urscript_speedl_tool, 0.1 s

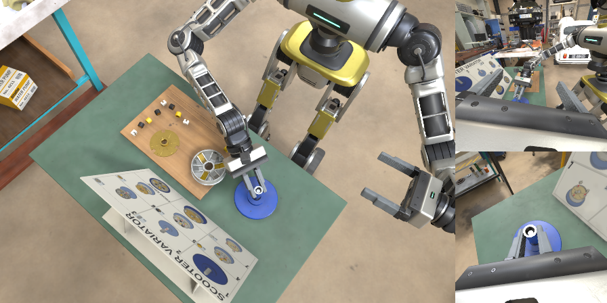R 112 939 279, 39 61 -69, -88 1 -48, 23. L 338 695 243, -83 7 56, 55 30 78, 110. Base. Camera 1002, 3 92 39, 100 -3 0

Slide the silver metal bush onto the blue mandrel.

speedl(in_tool([-0.063, 0.000, 0.049, 0.00, 0.00, 0.00]), a=5) # right
rq_move(254) # right
speedl(in_tool([0.000, 0.000, 0.000, 0.00, 0.00, 0.00]), a=5) # left
rq_move(0) # left
set_base([0.000, 0.000, 0.00])
